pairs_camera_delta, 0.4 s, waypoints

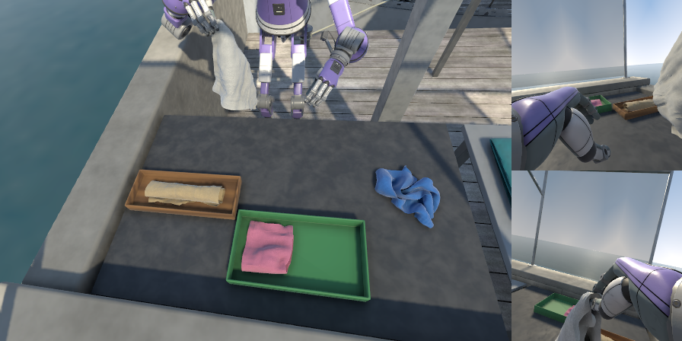R -114 -403 755, 49 80 34, -18 47 -86, 0, tips 16 44 122, 21 57 125, 5 55 125, -13 51 121. L 182 -254 921, -52 62 59, 18 -60 78, 49, tips 15 -15 124, 21 -79 125, 4 -79 125, -13 -80 122. Base. Camera 1647, -11 -52 -85

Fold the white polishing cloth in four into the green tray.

R: position x=+0 y=+7 z=-8 rotation rx=-2.0 ry=+0.6 rz=-0.2 thumb thumb_x=+3 thumb_y=+23 thumb_z=-12 index index_x=-2 index_y=-17 index_z=-7 middle middle_x=+0 middle_y=-7 middle_z=-3 ring ring_x=+0 ring_y=+1 ring_z=+0 | L: position x=+0 y=+2 z=-3 rotation rx=-0.2 ry=-0.1 rz=+0.2 grip=+1 thumb thumb_x=+0 thumb_y=+1 thumb_z=+0 index index_x=+0 index_y=+0 index_z=+0 ring ring_x=+0 ring_y=-1 ring_z=+0 | base forward=+0 left=+0 turn_left=+0.0
